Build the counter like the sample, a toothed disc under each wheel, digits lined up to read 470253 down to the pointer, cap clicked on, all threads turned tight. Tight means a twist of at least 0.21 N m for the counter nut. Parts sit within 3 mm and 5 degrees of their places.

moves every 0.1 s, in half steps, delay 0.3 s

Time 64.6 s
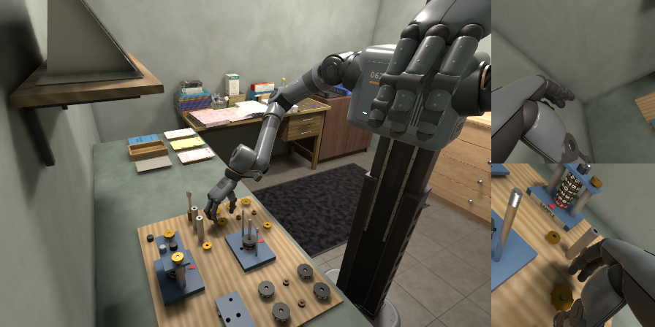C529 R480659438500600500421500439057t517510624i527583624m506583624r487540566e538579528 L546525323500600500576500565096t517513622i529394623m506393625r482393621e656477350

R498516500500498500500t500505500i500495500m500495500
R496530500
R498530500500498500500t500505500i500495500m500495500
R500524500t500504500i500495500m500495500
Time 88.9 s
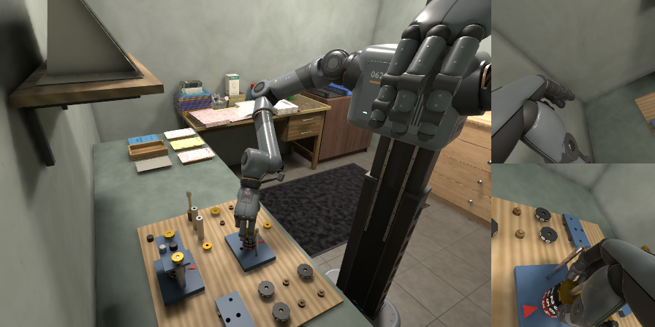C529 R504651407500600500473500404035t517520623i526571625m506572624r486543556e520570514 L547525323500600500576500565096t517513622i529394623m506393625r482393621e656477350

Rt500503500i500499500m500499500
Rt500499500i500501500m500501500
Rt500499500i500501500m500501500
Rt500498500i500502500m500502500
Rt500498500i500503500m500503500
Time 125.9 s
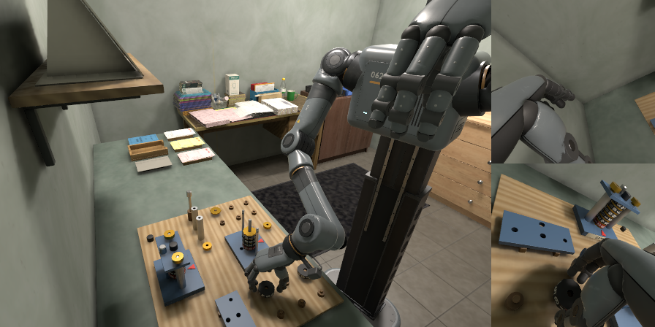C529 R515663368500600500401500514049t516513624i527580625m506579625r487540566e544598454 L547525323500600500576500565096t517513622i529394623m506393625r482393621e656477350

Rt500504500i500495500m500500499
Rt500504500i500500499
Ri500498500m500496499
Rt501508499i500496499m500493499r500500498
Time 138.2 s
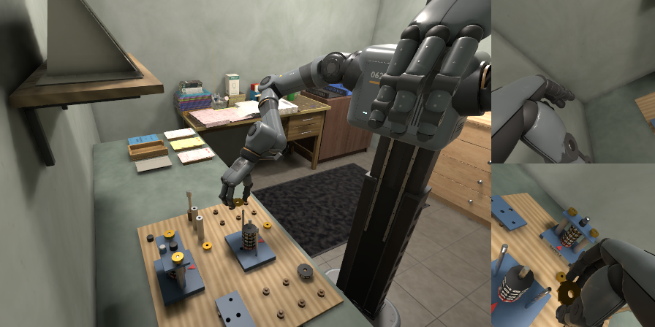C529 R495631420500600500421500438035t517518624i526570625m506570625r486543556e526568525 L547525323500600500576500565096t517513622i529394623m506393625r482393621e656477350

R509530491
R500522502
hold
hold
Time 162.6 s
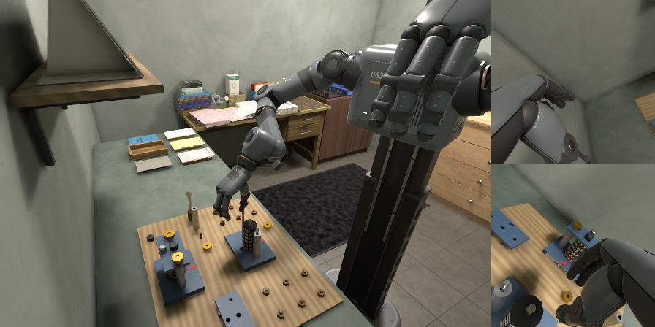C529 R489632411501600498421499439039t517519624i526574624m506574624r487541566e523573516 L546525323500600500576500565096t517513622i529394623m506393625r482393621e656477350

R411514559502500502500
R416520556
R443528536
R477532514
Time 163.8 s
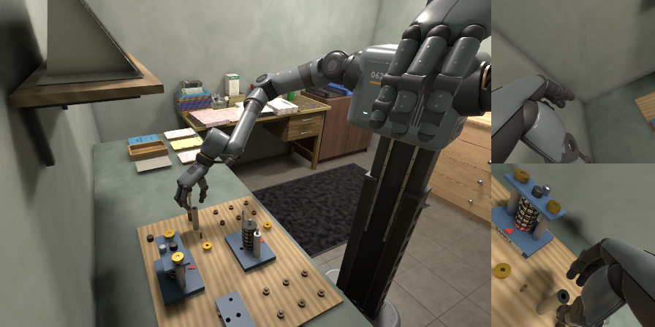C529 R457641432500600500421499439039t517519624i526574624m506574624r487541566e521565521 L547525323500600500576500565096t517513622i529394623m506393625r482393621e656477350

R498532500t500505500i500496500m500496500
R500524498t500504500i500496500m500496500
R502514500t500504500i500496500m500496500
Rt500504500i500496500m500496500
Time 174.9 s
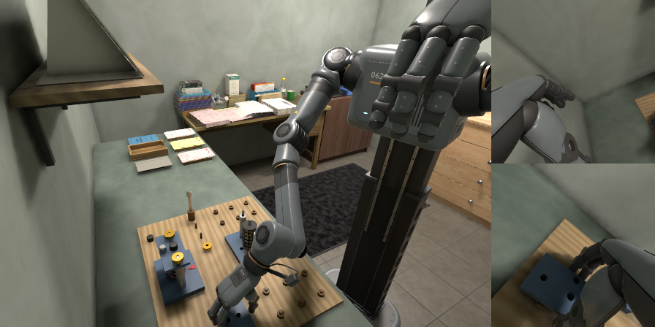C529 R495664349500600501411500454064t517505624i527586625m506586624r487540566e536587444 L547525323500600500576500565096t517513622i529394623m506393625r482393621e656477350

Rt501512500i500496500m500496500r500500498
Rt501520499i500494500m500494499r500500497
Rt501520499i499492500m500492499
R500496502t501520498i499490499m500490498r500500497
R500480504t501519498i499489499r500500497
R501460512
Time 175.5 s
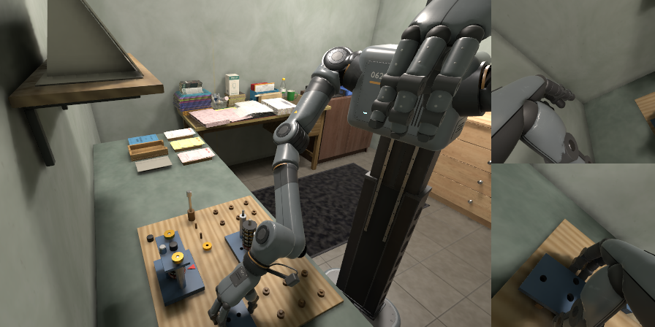C529 R494664349500600501411500454059t517508624i527584625m506584625r487540565e536587444 L547525323500600500576500565096t517513622i529394623m506393625r482393621e656477350

R502444546r500500497
R502434580e448508606
R502432600498500500500e451502617
R502434602r500501498e463496614
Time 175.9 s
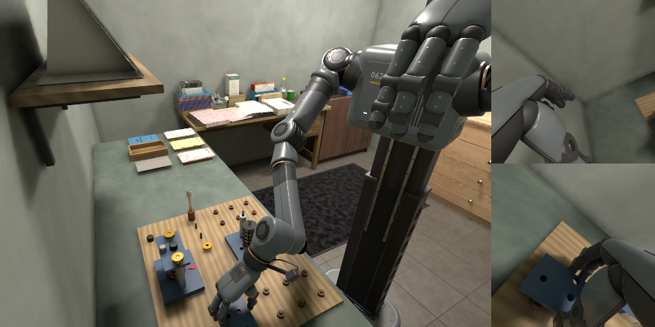C529 R495660350500600500411500454059t516508624i527583625m506584624r487540561e533587448 L546525323500600500576500565096t517513622i529394623m506393625r482393621e656477350

R502436602e472490608
R505436599e478482603
R505436599r500501499e484476599
R505436599e488470599
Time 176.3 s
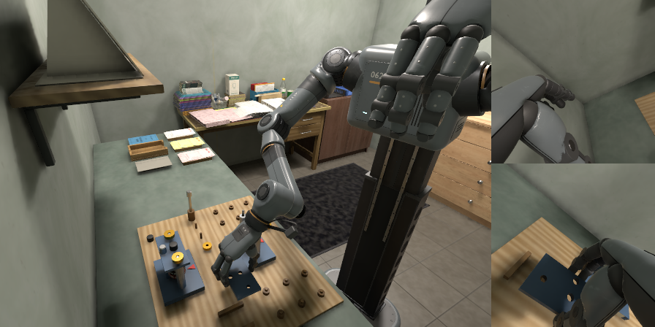C529 R495646370500600499411499454059t516508624i527583625m506583624r487540559e524588472 L546525323500600500576500565096t517513622i529394623m506393625r482393621e656477350

R504440601e495464598
R505450595r500501499e501460590
R503484562e506474557
R500518524
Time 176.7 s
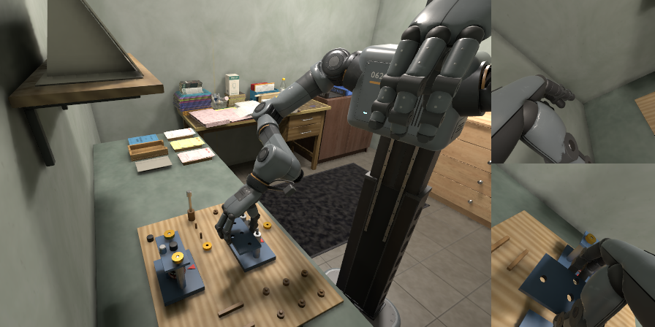C529 R496633391500600499411499454059t516508624i527583625m506583624r487542557e520583494 L547526323500600500576500565096t517513622i529394623m506393625r482393621e656477350

R500522502
R500508496502500500500
hold
R500498502
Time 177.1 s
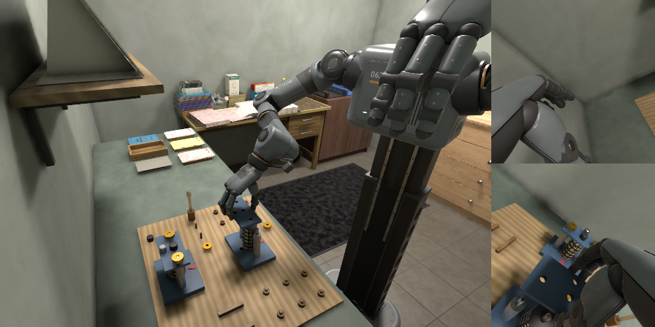C529 R497629405500600499411500454059t516508624i527583625m506583624r486543556e522578508 L547525324500600500576500565096t517513622i529394623m506393625r482393621e656477350

hold
hold
hold
R500498500
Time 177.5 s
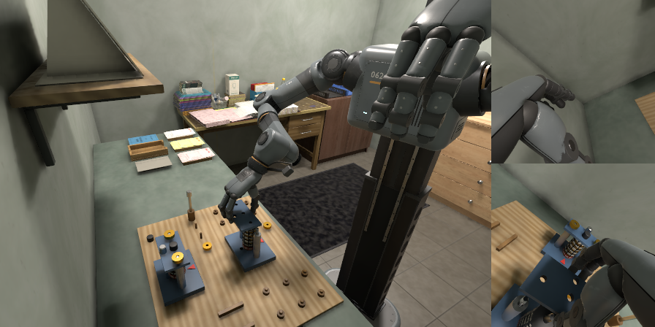C529 R497630404500600500412500453059t516508624i527583625m506583624r486543556e522578507 L546526323500600500576500565096t517513622i529394623m506393625r482393621e656477350

hold
hold
hold
R514504507
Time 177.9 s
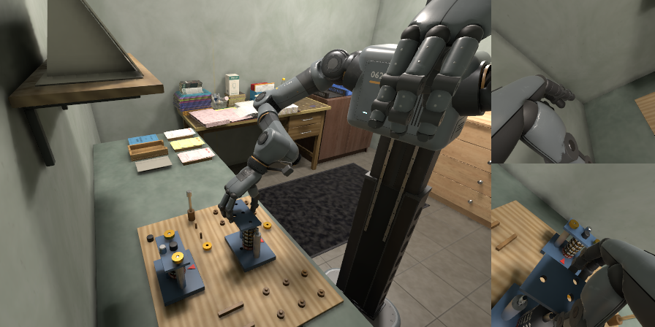C529 R497630405500600500411500453059t516508624i527583625m506583624r486543556e522578507 L547525323500600500576500565096t517513622i529394623m506393625r482393621e656477350

R525510510t503519498
R527516510502502498500
R521518508
R512516503
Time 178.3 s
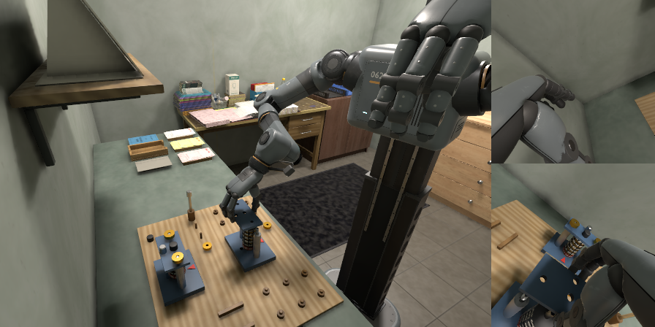C529 R499630405500600500411500453059t516508624i527583625m506583624r486543556e522579508 L546525323500600500576500565096t517513622i529394623m506393625r482393621e656477350

R504514500
R500512500
R500512500
R500514500
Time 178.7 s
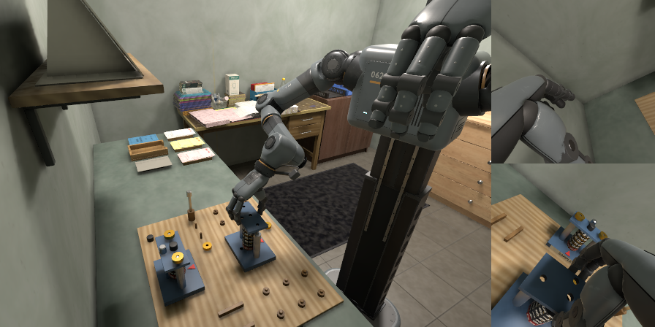C529 R502634407501600501411501454059t517508623i527583625m506583624r486543556e524580509 L547525323500600500576500565096t517513622i529394623m506393625r482393621e656477350

R500516500t500520499
R502518502
R502516502
R500512502
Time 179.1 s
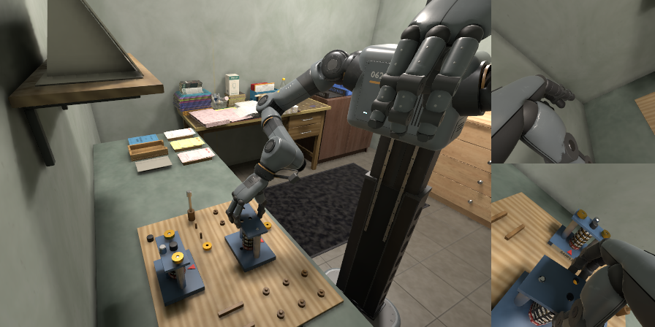C529 R502637406501600501411501454059t518508623i527583625m506583624r486543556e525582509 L547525323500600500576500565096t517513622i529394623m506393625r482393621e656477350

R500508502
hold
hold
hold
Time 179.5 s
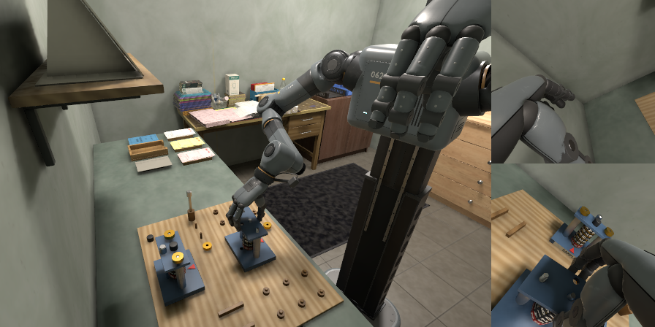C529 R502640406501600501411501454059t517508624i527583625m506583624r486543556e525583508 L547525323500600500576500565096t517513622i529394623m506393625r482393621e656477350

R498500500
hold
hold
hold
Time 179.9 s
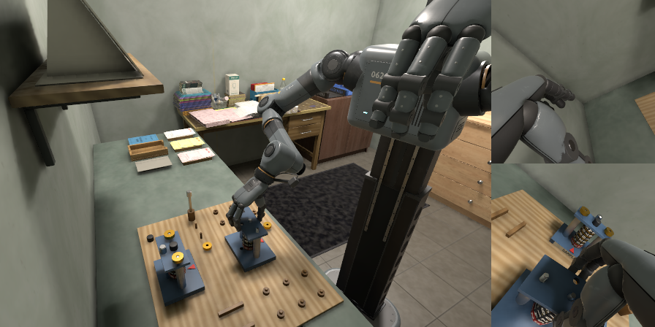C529 R502640406500600501411501454059t517508624i527583625m506583624r486543556e525583508 L547525323500600500576500565096t517513622i529394623m506393625r482393621e656477350

hold
hold
R502500502t501510500i500495500m500495500
R502502502t500499500i500499500m500499500
R502502502i500501500m500501500
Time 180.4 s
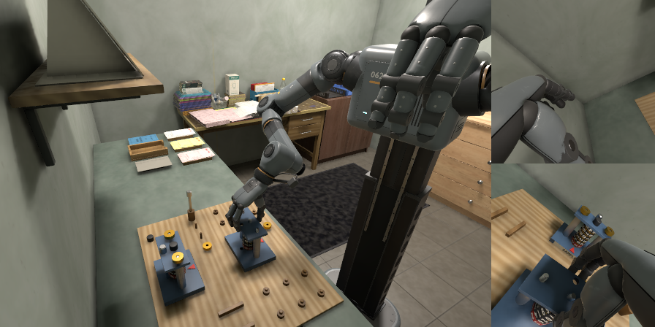C529 R502640406501600501411501454059t517508624i527583625m506583624r486543556e525583508 L546525323500600500576500565096t517513622i529394623m506393625r482393621e656477350

Rt500499500i500502500m500502500
Rt500499500i500502500m500502500
Rt500497500i500503500m500503500
Rt500493500i501508500m500507500r500499504
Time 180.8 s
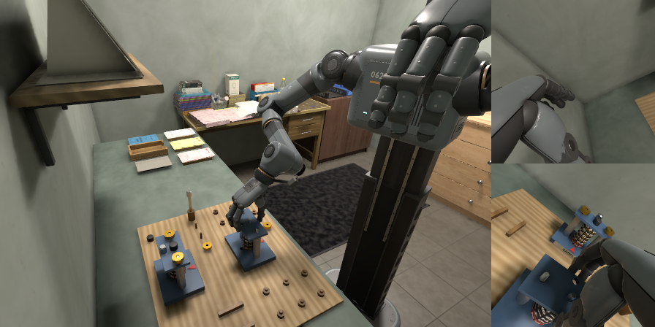C529 R502640407501600501411501454062t517506624i527584625m506584625r486543556e526583508 L546525323500600500576500565096t517513622i529394623m506393625r482393621e656477350

Rt500495500i501507500m500507500r500499505
Rr500499505
Ri500501500r500499505
Rr500499505
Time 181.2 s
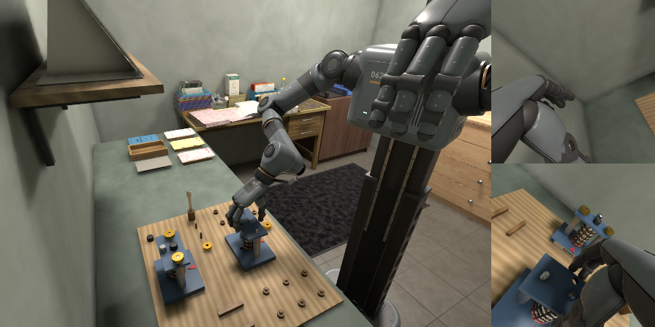C529 R502640407501600501411501454072t516501624i528590625m506590625r487542558e526583509 L547525323500600500576500565096t517513622i529394623m506393625r482393621e656477350

Rr500499504
hold
R500498500r500500501
R500482500r500500501
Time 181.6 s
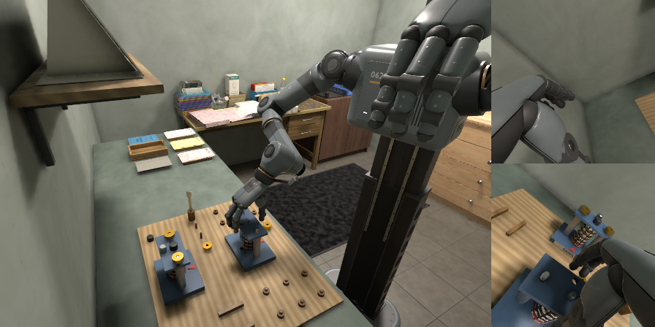C529 R502640407501600501411501454076t516500624i528593625m506593625r487541565e526583509 L547525323500600500576500565096t517513622i529394623m506393625r482393621e656477350

R500454500
R500452500
R500474502
hold
R500500500
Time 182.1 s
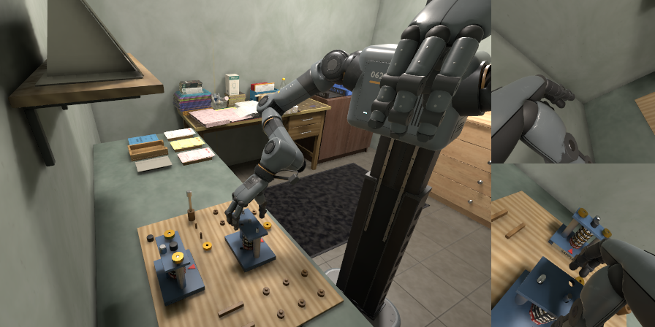C529 R502636407501600501411501454076t516500624i528593625m506593625r487540567e525582509 L546525323500600500576500565096t517513622i529394623m506393625r482393621e656477350

hold
hold
hold
R500500498
hold
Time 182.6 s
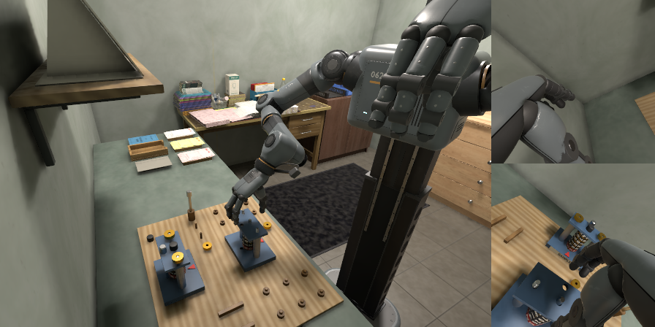C529 R502632407501600501411501454076t516500624i528593625m506593625r487540567e524581509 L547525323500600500576500565096t517513622i529394623m506393625r482393621e656477350

hold
hold
R481498513500492500500t500504500i500495500m500494500
R460496529500482500500t500510500i499489500m500489500
R438494547500472500500t500511500i499488500m500488500e488434557
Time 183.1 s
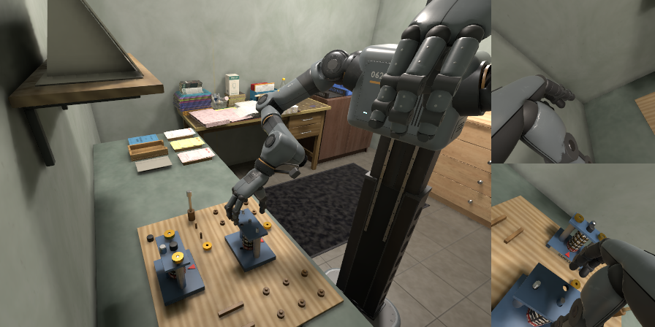C529 R502632406501600501411501454076t516500624i528593625m506593625r487540567e524581509 L547525323500600500576500565096t517513622i529394623m506393625r482393621e656477350

R421492560498464500500t500510500i499489500m500488500e487412563
R415490564498462500500t500510500i499489500m500488500e492406558
R415488564500462500500t500509500i500495500m500495500
R413490564500462500500t500509500i500495500m500495500
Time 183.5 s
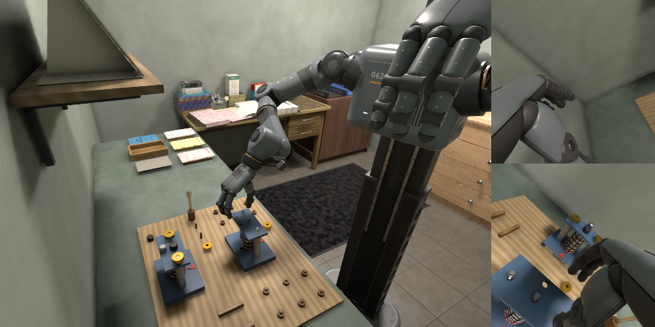C529 R492632414501600501420501441056t516509624i527582625m506582625r487540567e523573516 L547525323500600500576500565096t517513622i529394623m506393625r482393621e656477350

R413490562500462500500t501502499i500497499m500497499
R419490558500464502500i500497500m500498500
R424490554498466502500t500501500i500499500m500499500
R426496555500468500500t500509499i500497500m500497499r500500498
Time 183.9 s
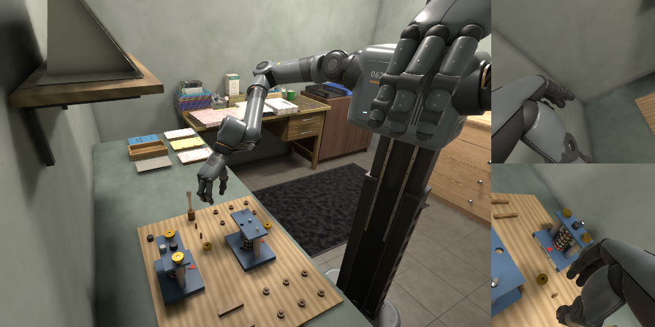C529 R473629428501600501440501420038t517519624i526574625m506573625r487540567e521553525 L547525323500600500576500565096t517513622i529394623m506393625r482393621e656477350

R426500555500468500500t500502500i500499500m500501500r500499500
R445510542500472500500i500501500m500501500r500500501
R472522520500484500500t500497501i500501500r500500501
R494526504i500501500
